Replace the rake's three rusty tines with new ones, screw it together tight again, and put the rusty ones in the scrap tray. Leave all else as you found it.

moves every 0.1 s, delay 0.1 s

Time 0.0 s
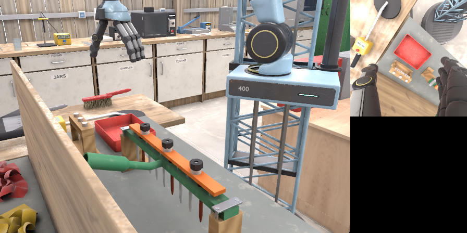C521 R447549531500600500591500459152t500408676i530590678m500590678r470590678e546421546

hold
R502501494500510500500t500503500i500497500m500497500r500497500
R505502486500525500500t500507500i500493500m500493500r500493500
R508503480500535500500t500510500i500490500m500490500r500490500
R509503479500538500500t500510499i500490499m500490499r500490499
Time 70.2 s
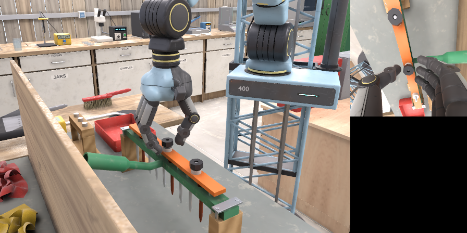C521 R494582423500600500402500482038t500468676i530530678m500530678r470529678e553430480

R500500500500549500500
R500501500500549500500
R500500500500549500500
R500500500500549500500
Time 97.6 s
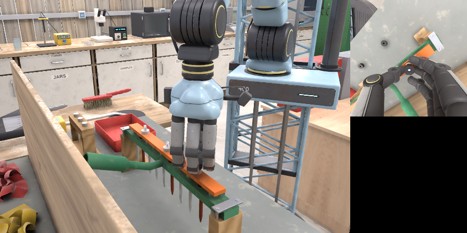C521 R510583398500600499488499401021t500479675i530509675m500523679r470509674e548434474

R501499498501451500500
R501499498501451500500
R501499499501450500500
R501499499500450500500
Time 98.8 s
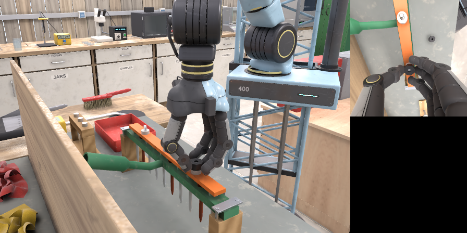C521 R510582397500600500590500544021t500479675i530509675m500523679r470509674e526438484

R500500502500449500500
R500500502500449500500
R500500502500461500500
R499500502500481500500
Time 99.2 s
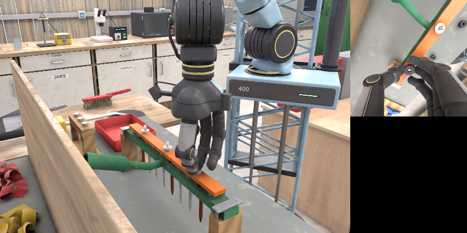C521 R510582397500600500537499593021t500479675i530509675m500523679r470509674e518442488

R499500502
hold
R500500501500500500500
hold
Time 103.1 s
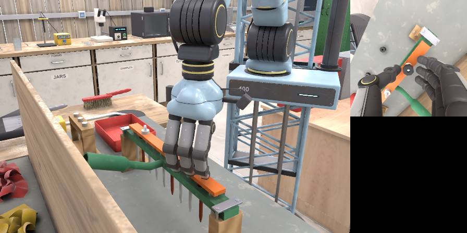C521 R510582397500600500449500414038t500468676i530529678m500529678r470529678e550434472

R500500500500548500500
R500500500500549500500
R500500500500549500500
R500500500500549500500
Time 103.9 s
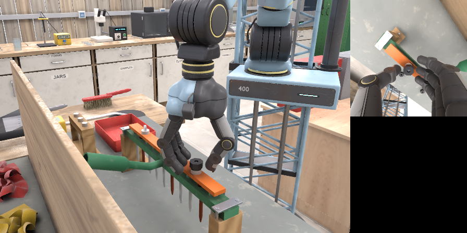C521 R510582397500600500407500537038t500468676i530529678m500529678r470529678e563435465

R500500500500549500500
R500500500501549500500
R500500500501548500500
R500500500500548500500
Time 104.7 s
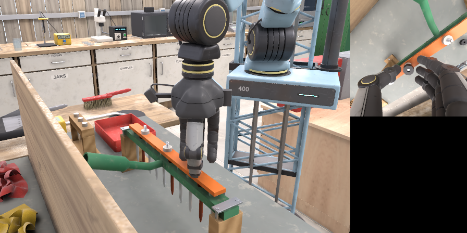C521 R510582398500600500526500597038t500468676i530529678m500529678r470529678e578440456

R500500500500538500500
R500500500500518500500
hold
hold
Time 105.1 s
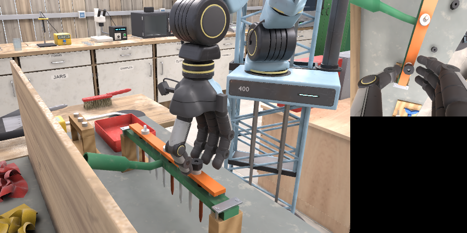C521 R510582397500600500571500570038t500468676i530529678m500529678r470529678e584443452

hold
R500500500500498500500t500503500i500496500m500496500r500496500e505503496
R500500500500497500500t500507500i500493500m500493500r500493500e507505495
R500500500501496500500t500510500i500490500m500490500r500490500e507504495
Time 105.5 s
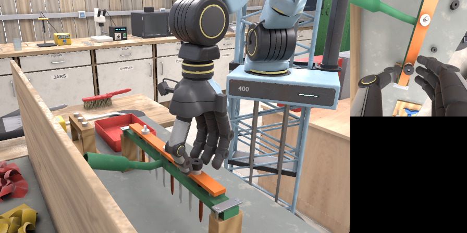C521 R510582398500600500570500571035t500470676i530527678m500528678r470527678e585443451

R500500500500496500500t500511500i500494500m500490500r500490500e505503496
R500500500500497500500t500502499i500499499m500499499r500499499
R500500500500495500500t500505498i500499499m500496498r500500499
R500500500500486500500t500509496i500497499m500494497r500499499
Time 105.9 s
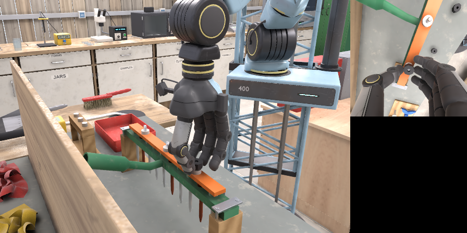C521 R510582397500600500566500575025t500475676i530521678m500523679r470519677e587444450

R500500501500475500500i500497499r500498499e486492511
R500500501500463500500t500510497i500495499m500491498r500496499
R500499501500454500500t500510497
R500499501500450500500
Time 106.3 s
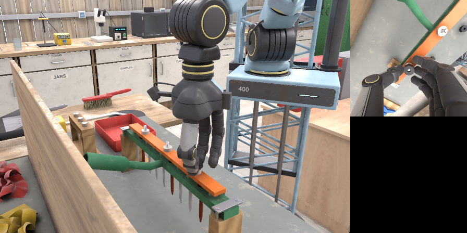C521 R510582397500600500530499595024t500477675i530517677m500523678r470517676e582442453

R500499501500449500500t500510497
R499499501500449500500i500499500m500490497r500499500
R499499501499450500500
R499499501499451500500m500489497r500499500
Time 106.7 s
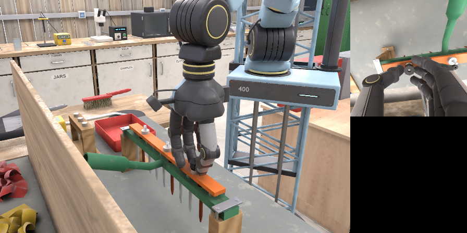C521 R510582397500600501458499591023t500477675i530515676m500524679r470516676e575439458

R499499500500451500500
R499500500500451500500
R499499500499451500500
R499499500499451500500
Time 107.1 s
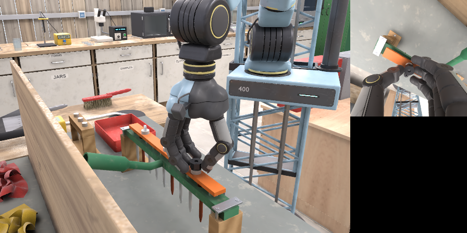C521 R510582398500600501409499541023t500477675i530515676m500524679r470515676e567436463

R498499499500451500500
R498500499500451500500
R499500499500451500500
R499499499500451500500
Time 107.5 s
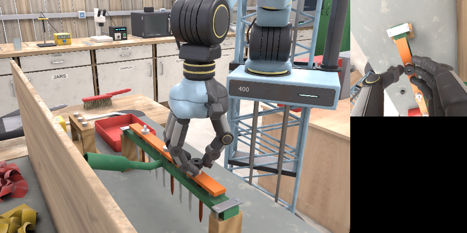C521 R510582398499600500404500472023t500477676i530515676m500523679r470515676e561435467

R499499499500451500500
R499499499500451500500
R499500498500451499500
R500500498500450499500
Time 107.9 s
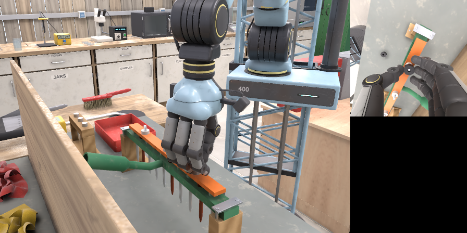C521 R510582398499600500446500416023t500477676i530515676m500523679r470515676e554434471

R500499498500450500500
R500499499499451500500
R500500499500451500500
R500500499500451500500
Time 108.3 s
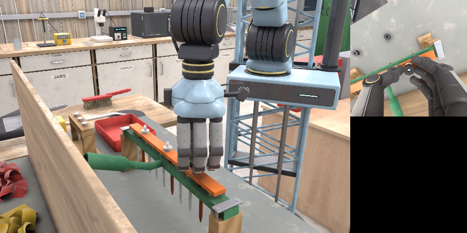C521 R510582398500600500515500401023t500477676i530515676m500523679r470515676e547434474

R501500499500451500500
R501500499500451500500
R501500499500451500500
R501500499501451500500
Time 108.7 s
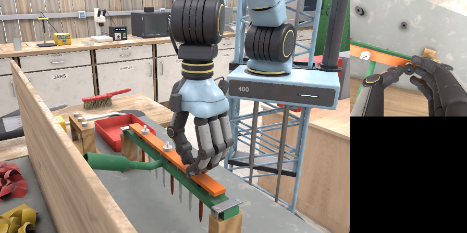C521 R510582397500600500576500435023t500477676i530515676m500523679r470515676e541435478

R501500500501451500500
R501500500500451500500
R501500501500451500500
R501500501500451500500
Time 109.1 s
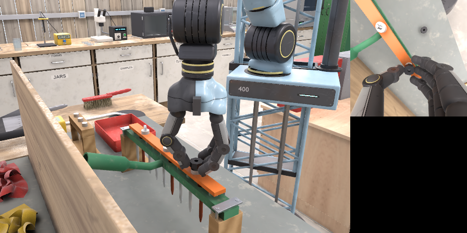C521 R510582397500600500600500501023t500477676i530515676m500523679r470515676e534436481

R501500501501451500500
R500500501501451500500
R500500501500450500500e475508511
R500500501500449500500
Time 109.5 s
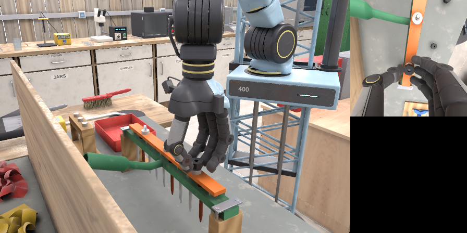C521 R510582397500600500575500567023t500477676i530515676m500523679r470515676e526439485

R500500502500449500500
R500500501500462500500
R499500501500482500500
hold
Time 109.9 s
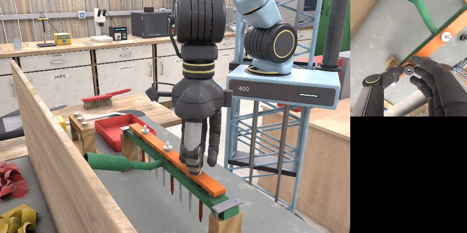C521 R510582397500600500522500598023t500477676i530515676m500523679r470515676e516442489

hold
R499500502500502500500t500507498i500499500m500492498r500499500
R499500501500504500500t500502499i500499500m500498499r500499500e496503502
R499500501500505500500t500499500i500501500m500501500r500501500e493504503
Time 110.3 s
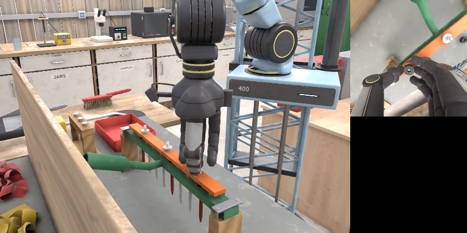C521 R510582397500600500522500598023t500477676i530514676m500523679r470514676e516443489

R499501501500506500500e494504503
R500500501500514500500t500499500i500502500m500501500r500502500
R501500501500525500500t500499500i500502500m500501500r500502500e514493493
R500500500500536500500t500497500i500504500m500504500r500504500
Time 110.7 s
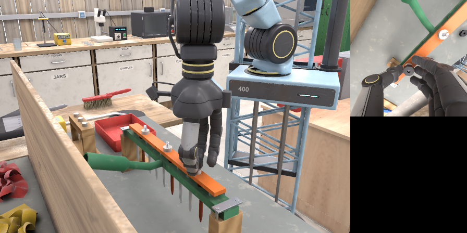C521 R510582397500600500537500593027t500475676i530515676m500525679r470516676e514444490

R500500500500545500500t500492500i500511501m500506500r500510501
R500500500500549500500t500492499i500511501m500504499r500511501
R500499500500549500500t500496499i500509501r500509501
R500499500500549500500t500499500i500505501r500505501
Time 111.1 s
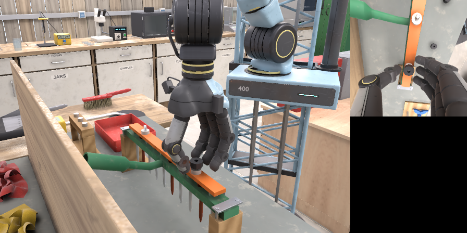C521 R510582398500600500585500552038t500468676i530526677m500530678r470526677e523440486

R500499500500549500500
R500500500500549500500
R500500500500549500500
R500500500500549500500r500501500
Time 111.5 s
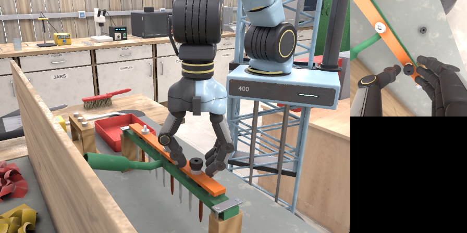C521 R510582397500600500599500483038t500468676i530529678m500530678r470529678e531437482

R500500500500549500500
R500499500500549500500
R500499500500548500500
R500500500500548500500
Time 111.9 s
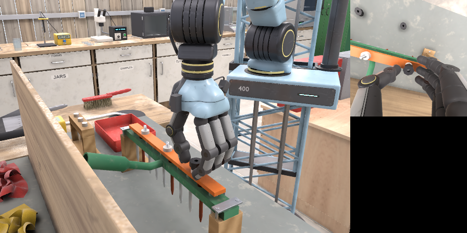C521 R510582397500600500563500422038t500468676i530529678m500530678r470529678e538435479

R501500500500549500500
R501500500500549500500
R500500501500549500500
R500500500500549500500
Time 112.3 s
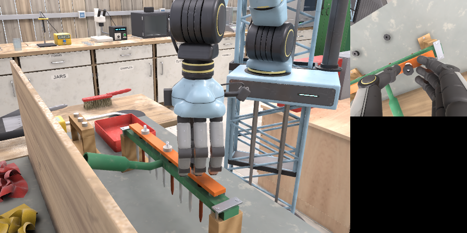C521 R510582397500600500497500400038t500468676i530529678m500530678r470530678e545434475

R500500500500549500500
R500499500500549500500
R500499500500549500500
R500500500500549500500
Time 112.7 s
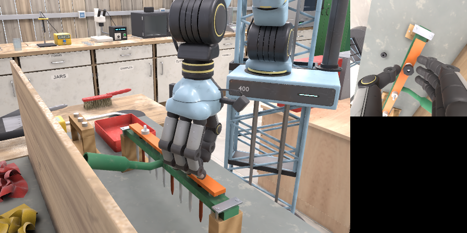C521 R510582398500600500432500427038t500468676i530529678m500530678r470530678e552434472

R500500500500549500500
R500500500500549500500
R500500500500548500500
R501500500500548500500
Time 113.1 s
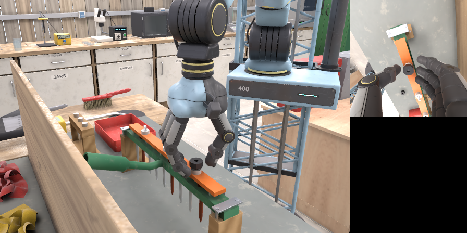C521 R510582397500600500401500490038t500468676i530529678m500530678r470530678e558434468

R500500500501549500500
R500500500501549500500
R500501500500549500500
R500500500500549500500
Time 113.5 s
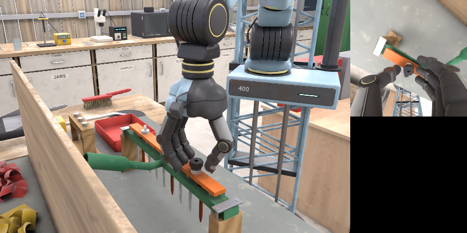C521 R510582397500600500418500557038t500468676i530529678m500530678r470530678e565436464

R500500500500549500500
R500500499500549500500
R501500500500549500500
R500500501501549500500
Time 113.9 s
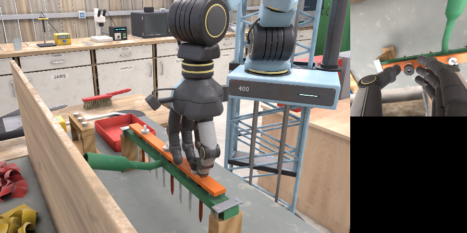C521 R510582397500600500476500597038t500468676i530529678m500530678r470530678e572437460

R500500500501549500500
R500501499500549500500
R500500500500550500500
R500500501500543500500
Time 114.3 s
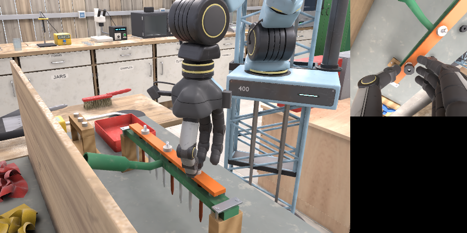C521 R510582397500600500546500589038t500468676i530529678m500530678r470530678e580440455

R500500500500524500500
hold
hold
hold
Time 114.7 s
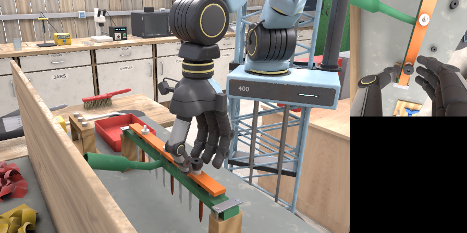C521 R510582398500600500571500570038t500468676i530529678m500530678r470530678e584443452

R500500500501498500500t500503500i500497500m500498500r500498500e505503497
R500500500500497500500t500506500i500494500m500494500r500494500e507504495
R500500499500497500500t500509500i500491500m500491500r500491500e507504496
R500500500500497500500t500511500i500490500m500489500r500489500e506503497
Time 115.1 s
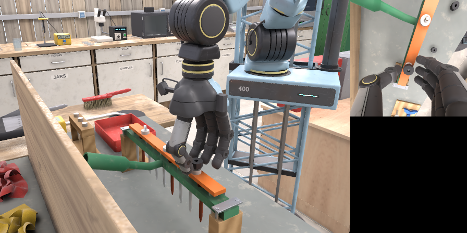C521 R510582397500600500569500572031t500472676i530525678m500526678r470526678e586444451

R500500500500496500500t500505500i500495500m500495500r500495500
R500500500500494500500t500499500i500495500m500501500r500495500
R500500501500486500500t500504499i500500499m500496499r500500499
R500500501500476500500t500509497i500498499m500494498r500498499e487492509
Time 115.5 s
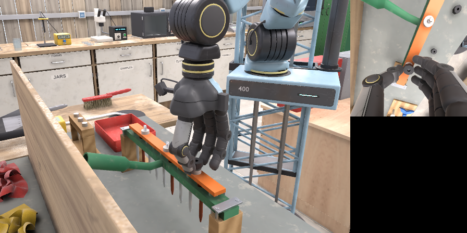C521 R510582397500600500563500578026t500475676i530517678m500524679r470518678e587444450

R500500500500463500500t500513495i500496498m500492497r500497498
R499500500500454500500m500492498
R500499501500450500500t500512496r500497499
R500499501499449501500t500510497m500491498
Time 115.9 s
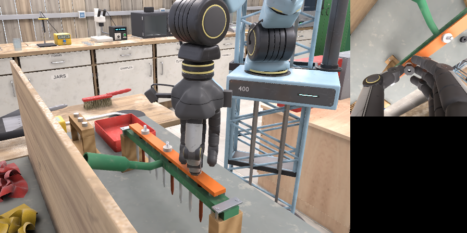C521 R510582397500600501512499599022t500478675i530514676m500524679r470515676e580441454

R499499501499449500500m500490497
R499499501500450500500
R499499501500451500500t500510496i500499500
R499499501500451500500
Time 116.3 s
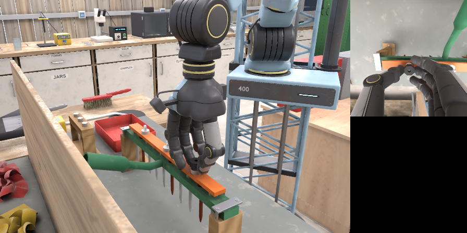C521 R510582397500600501442499582022t500478676i530513676m500524679r470514676e573438459

R499499500500451500500
R499499500499451500500
R498499500499451500500
R498499500500451500500
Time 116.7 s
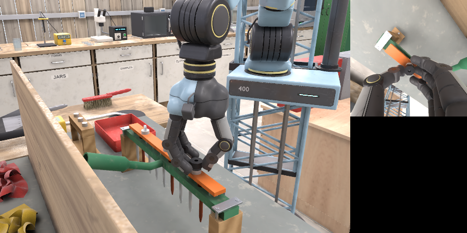C521 R510582398500600500403500524022t500478675i530513676m500524679r470514676e566436464

R498499499500451500500r500499500
R498499499500451500500m500490497
R498499499500452500500
R499499499500452500500
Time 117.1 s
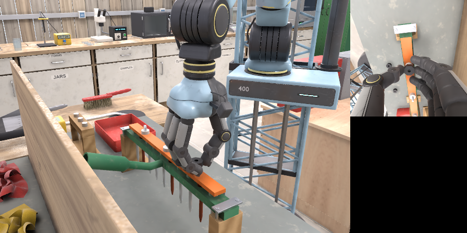C521 R510582398499600500411500454022t500478675i530513676m500523679r470513676e559434468

R499499499499451499500
R499499499500451499500
R499499498500451500500
R500499498500451500500
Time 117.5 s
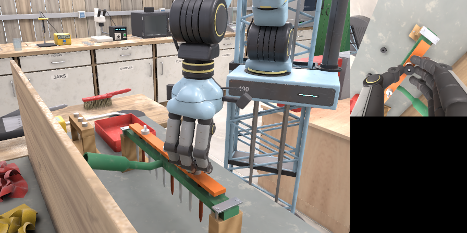C521 R510582398500600500462500407022t500478675i530513676m500523679r470513676e552434472

R500499499500451500500
R500499498500451500500
R500499499500451500500
R500499499500451499500
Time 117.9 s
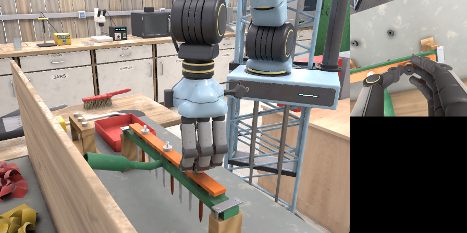C521 R510582398500600500532500405022t500478675i530513676m500523679r470513676e546434475

R501499499500451499500
R501499499500451500500
R501499499500451500500
R501500500500451500500
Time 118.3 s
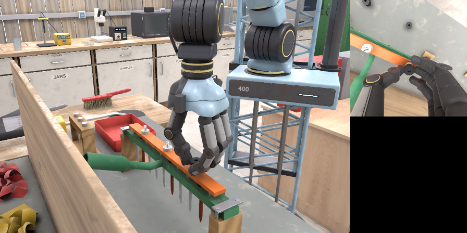C521 R510582398500600500586500450022t500478675i530513676m500523679r470513676e539435479

R501499500500451500500
R501499500500451500500
R501500500500451500500
R501500501500451500500m500490497
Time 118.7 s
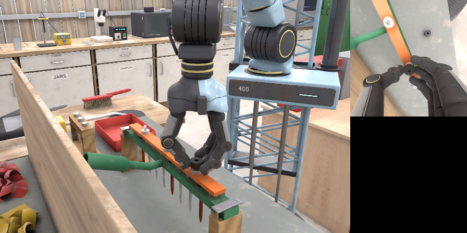C521 R510582397500600500598500519022t500478675i530513676m500523679r470513676e532437482

R501499501501450500500
R500500501501450500500
R500500501500449500500
R500499502500449500500
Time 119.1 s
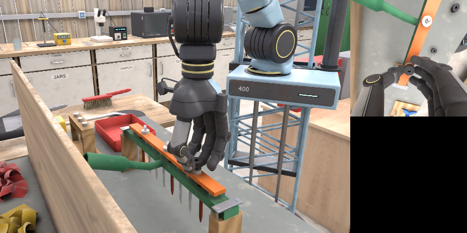C521 R510582397500600501561499579022t500478675i530513676m500523679r470513676e523439486

R500500502500462500500e481508510
R500500501500482500500
hold
hold
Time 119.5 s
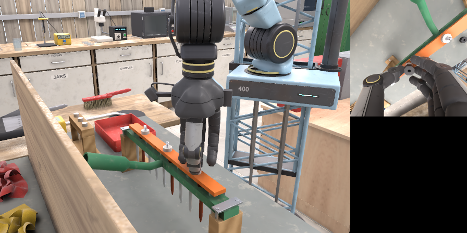C521 R510582397500600500520500598022t500478675i530513676m500523679r470513676e516443489

Rt500510497
R499500502500502500500t500505499m500495499e498501502
R499500502500504500500t500500499m500500501e495502503
R499500502500504500500t500499500i500501500m500501500r500501500e494503503
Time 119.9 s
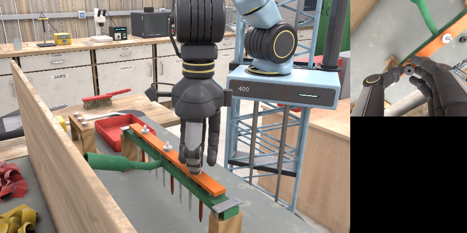C521 R510582397500600500522500598023t500477676i530513676m500523679r470513676e516443489

R499500501500506500500e495502502
R500500501500515500500t500500499i500502500m500501499r500502500
R500500501500525500500t500499499i500503500m500502499r500503500e514493494
R501500500500536500500t500495500i500507501m500505500r500507501
